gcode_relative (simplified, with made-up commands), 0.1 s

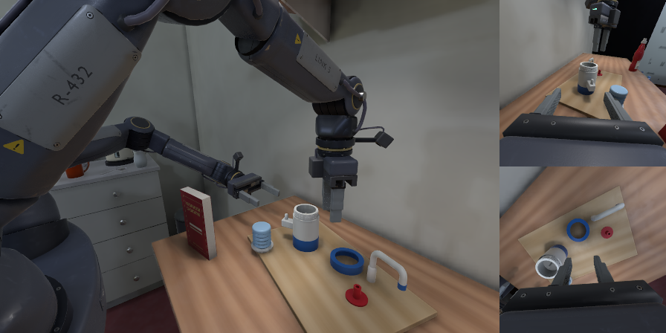R 584 -265 157, 0 0 -100, -63 -78 0, 41. L 618 -23 96, 10 -98 -16, -100 -10 0, 82. Base. Camera 195 -509 387, 58 76 -29, 79 -61 -5

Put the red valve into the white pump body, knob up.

T1 G91 G1 X-6.5 Y-18.0 Z-14.0 A-0.2 B0.0 C0.8 S32.9
T2 G91 G1 X0.0 Y-0.3 Z-0.1
